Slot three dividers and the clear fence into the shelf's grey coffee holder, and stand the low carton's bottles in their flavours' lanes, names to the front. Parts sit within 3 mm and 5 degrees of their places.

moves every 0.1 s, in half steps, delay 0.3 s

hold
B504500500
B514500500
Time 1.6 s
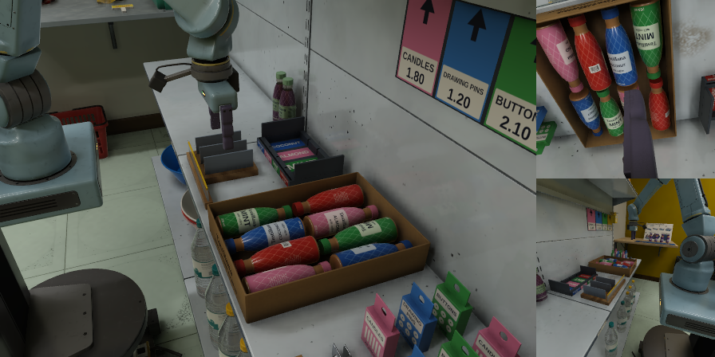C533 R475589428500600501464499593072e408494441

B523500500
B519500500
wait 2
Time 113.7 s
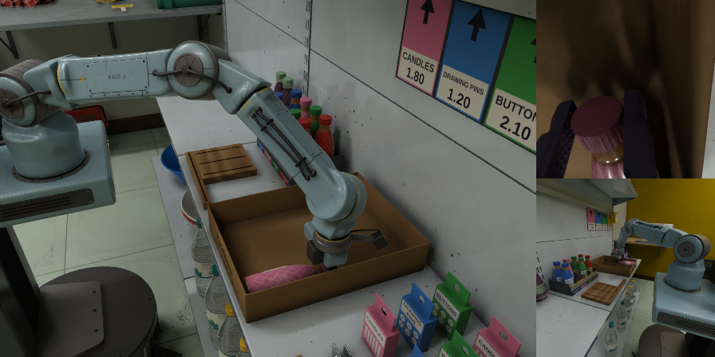C533 R527658399500600500534500406032e469565438

hold
R500476500501500498500
R498450499503500495500
R490422497502500492500e479424494
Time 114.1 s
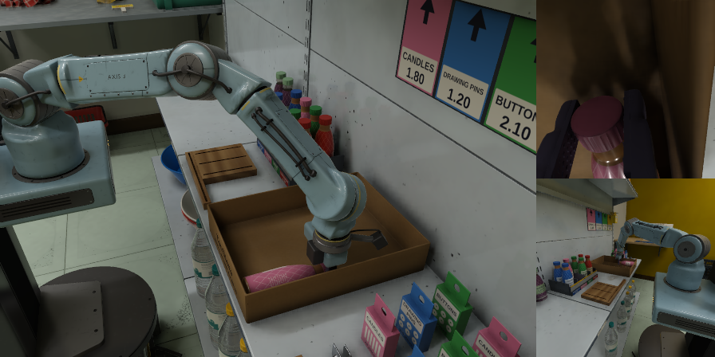C533 R527658399500600500534500406032e469565438

R479408492503500490500e470408494
R466402487505500491508e461402494
R456406485505500491500
R463420485505500491500
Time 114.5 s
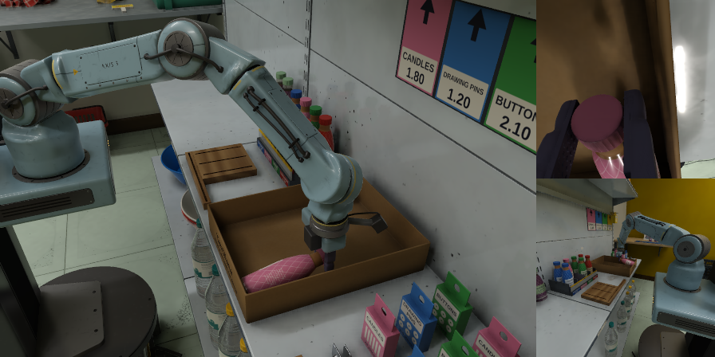C533 R525643398506600501534499406032e465550438

R471440490504500493500
R456466485503500495500
R434486475503500495500
R423500470502500496500
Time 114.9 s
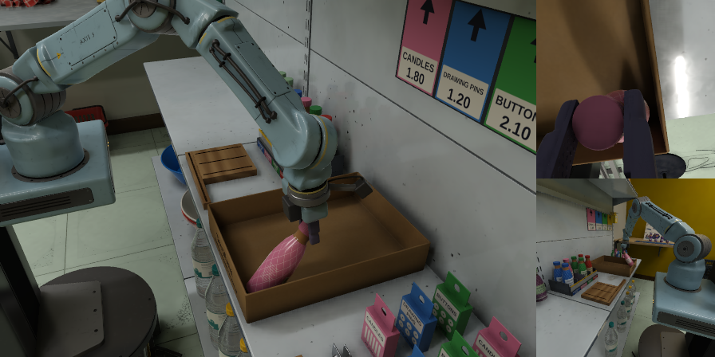C533 R518627396513599504534500406032e457535436

R426506474
R454496485
R483476494499500502490
R498436499
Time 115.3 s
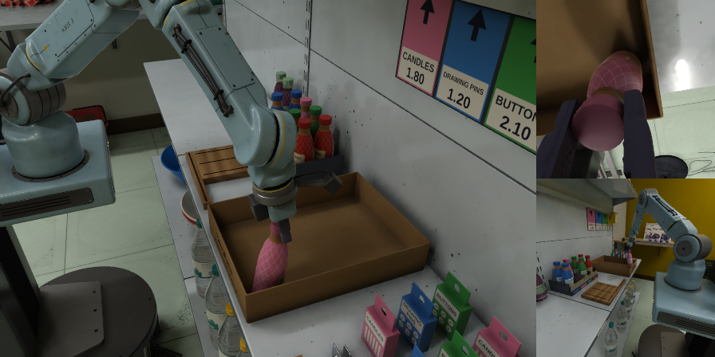C533 R502623390517598506534500406032e447523431

R500408500
R500410500
R501428498
R500458500
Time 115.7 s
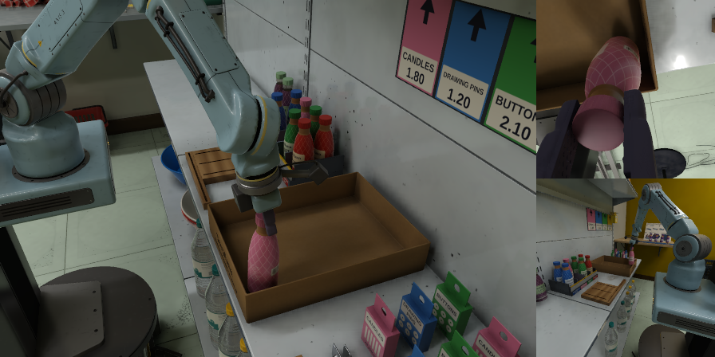C533 R500614389516599506534500406032e444519432

hold
hold
hold
hold
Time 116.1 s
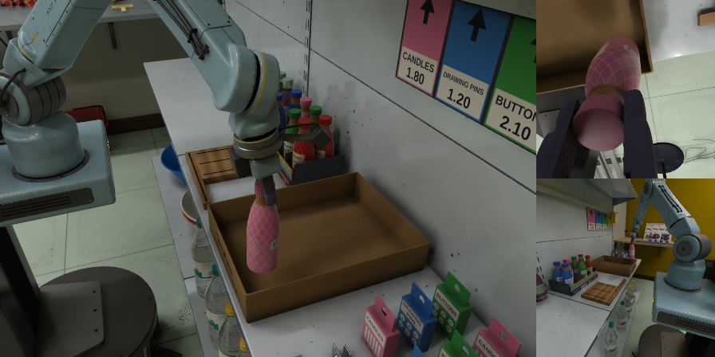C533 R500602389516599505534500406032e439512436

R500500500
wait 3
R499500538500486500500
R498500580501472498500e481476524
R498496609501462498500e476470535
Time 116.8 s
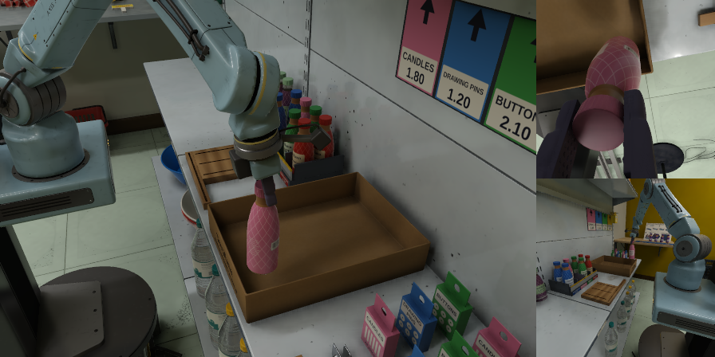C533 R500602389516599506534500406032e439513436

R498498620502456501500e479470541
R500498628502454501500
R498498627503454499500
R497500626503454499500
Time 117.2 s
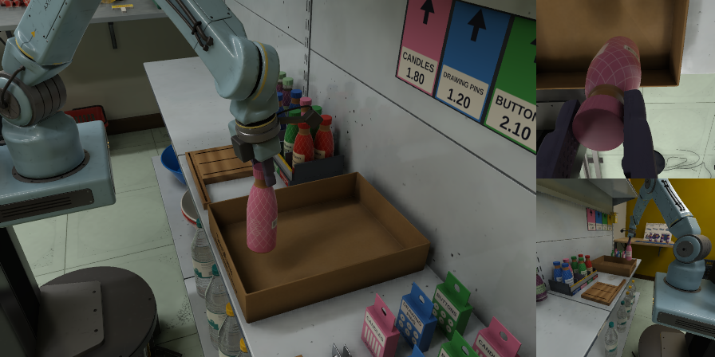C533 R499602410515598510558500419032e435507443

R497500626502454501500
R497498624500454500500
R497498624502454501500
R498498623502456501500
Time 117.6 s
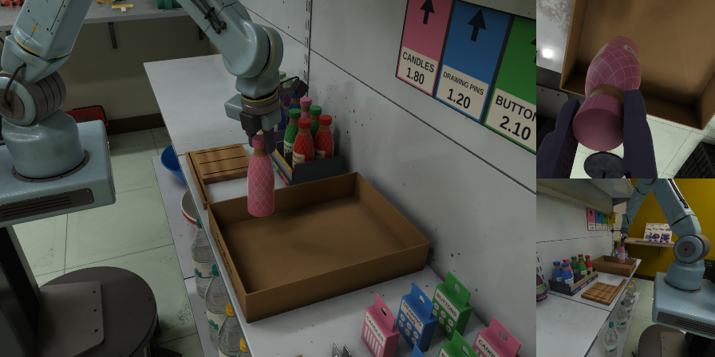C533 R499602439511598516583500444032e432502453

R497498624502456501500
R497498626503454499500
R497500622503454499500e508506533
R497500622500454500500e511510535
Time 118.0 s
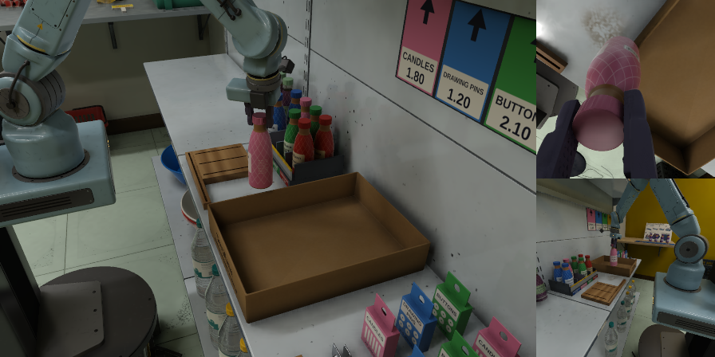C533 R498602467504598519597500476032e432501462

R497498624500454500500
R497498624502456501500
R498500623503456499500
R503500618503458499500
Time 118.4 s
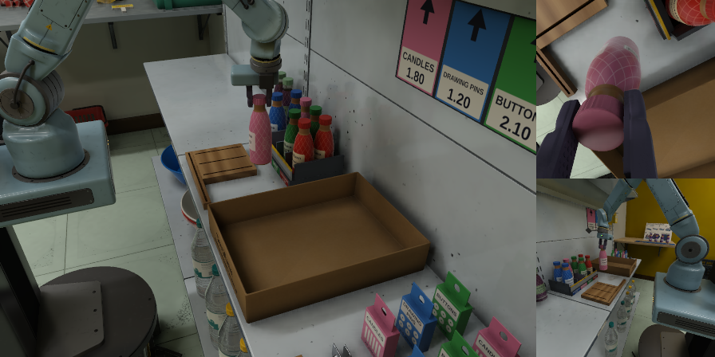C533 R497602494498598520599500512032e434503471

R510500608502462501500
R531502581500474500500
R552504551500488500500
R562504532
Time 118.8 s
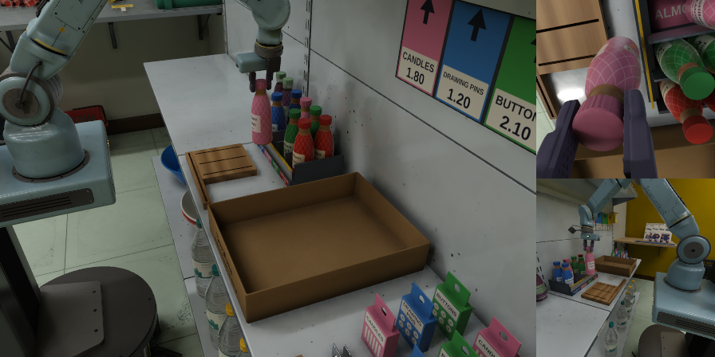C533 R497603517492598520592500539032e438507479

R558504523
R535502511
R513500502
hold
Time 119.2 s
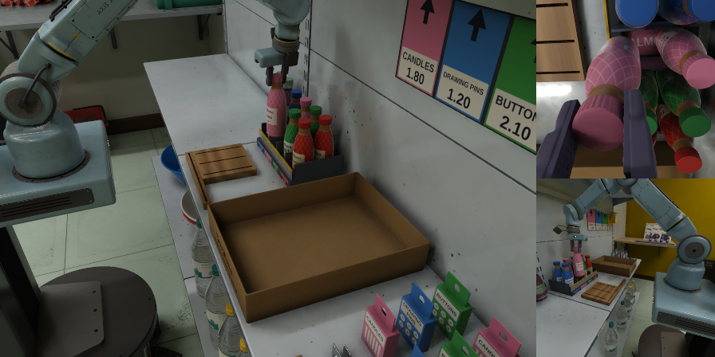C533 R510604529489598519588500547032e448520488

hold
R503516504500498500500
R506536505500496500500
R506552505
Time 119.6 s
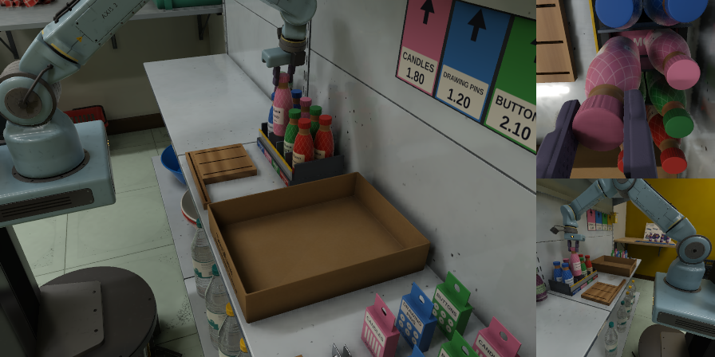C533 R512604529490598519588500547032e449521488

R505556503
R504554502
R500550500e520526497
R498538499e516520495
